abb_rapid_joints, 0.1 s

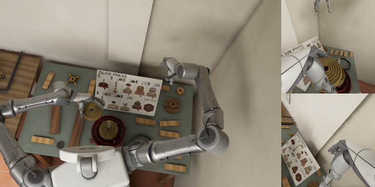R joints 31 142 -43 106 -35 44 163, 442 -510 519, 0 0 -100, 100 0 0, 104, tips 9 -10 133, 25 112 135, 7 113 135, -11 113 131. L joints 79 43 -71 119 115 -44 13, 420 -91 294, -59 -15 -80, -20 98 -4, 104, tips 9 10 132, 25 -112 134, 7 -115 134, -11 -114 131. Torso joints 766. Base. Camera -152 -20 1769, 37 -23 -90, -31 -94 11
T_ROB_R: MoveAbsJ [31.0,142.1,-42.7,106.0,-35.0,44.1,162.6], vmax, fine, tool0;
T_ROB_R: g_MoveTo 103.7;
T_ROB_R: Set_thumb [8.8,-10.0,133.1];
T_ROB_R: Set_index [24.9,112.3,134.9];
T_ROB_R: Set_middle [6.5,112.7,135.3];
T_ROB_R: Set_ring [-11.4,113.1,131.3];
T_ROB_L: MoveAbsJ [78.8,42.5,-70.8,118.9,115.3,-44.1,13.3], vmax, fine, tool0;
T_ROB_L: g_MoveTo 103.7;
T_ROB_L: Set_thumb [8.8,10.3,132.4];
T_ROB_L: Set_index [25.5,-112.4,134.0];
T_ROB_L: Set_middle [6.6,-114.9,134.0];
T_ROB_L: Set_ring [-11.0,-113.7,130.8];
Set_torso [766.1];
Set_base [0.0,0.0,0.0];

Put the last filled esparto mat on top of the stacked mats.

T_ROB_R: MoveAbsJ [31.1,142.2,-42.4,106.0,-35.0,44.2,162.8], vmax, fine, tool0;
T_ROB_R: Set_thumb [8.8,-9.9,133.1];
T_ROB_R: Set_index [24.9,112.2,134.9];
T_ROB_L: MoveAbsJ [85.1,38.4,-75.1,122.9,108.5,-40.3,23.2], vmax, fine, tool0;
T_ROB_L: g_MoveTo 93.1;
T_ROB_L: Set_thumb [7.7,-23.1,135.5];
T_ROB_L: Set_index [22.8,-91.9,137.1];
T_ROB_L: Set_middle [6.6,-102.9,134.9];
T_ROB_L: Set_ring [-9.6,-107.6,131.9];
Set_torso [763.7];
